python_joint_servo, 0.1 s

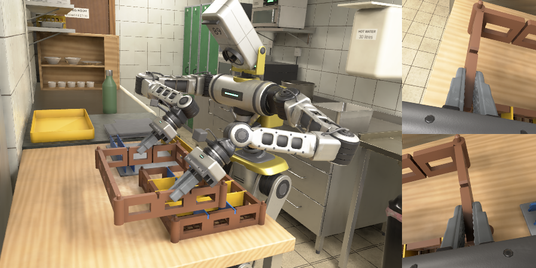R joints 93 7 -97 101 -136 99 107, 504 7 140, 74 -19 -64, -24 -97 0, 12. L joints 60 67 -56 100 -115 50 20, 584 330 140, 74 -19 -64, -24 -97 0, 12. Torso joints 422. Base. Camera 984 920 497, -60 -75 -28, -79 61 6
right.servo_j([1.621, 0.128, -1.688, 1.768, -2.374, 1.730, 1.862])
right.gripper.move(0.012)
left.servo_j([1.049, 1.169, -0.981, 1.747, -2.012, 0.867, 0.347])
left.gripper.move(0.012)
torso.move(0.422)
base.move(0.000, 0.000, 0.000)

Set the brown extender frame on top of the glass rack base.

right.servo_j([1.700, 0.070, -1.750, 1.854, -2.278, 1.761, 2.006])
right.gripper.move(0.000)
left.servo_j([1.017, 1.323, -1.004, 1.887, -1.982, 0.808, 0.393])
left.gripper.move(0.000)
torso.move(0.421)
